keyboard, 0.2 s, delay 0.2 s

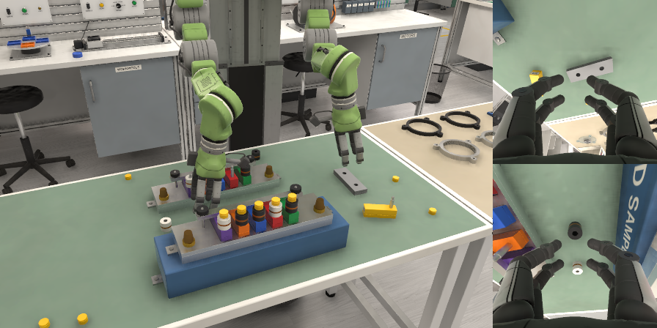R -104 614 832, -20 98 -4, 19 0 -98, 38, tips 18 -27 147, 18 27 147, -18 27 147, -18 -27 147. L 277 566 974, 22 98 -1, 2 0 100, 34, tips 18 25 147, 18 -25 147, -18 -24 147, -18 25 147. Base. Camera 680, 0 52 85, 100 0 0

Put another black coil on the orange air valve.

R> f9 s1
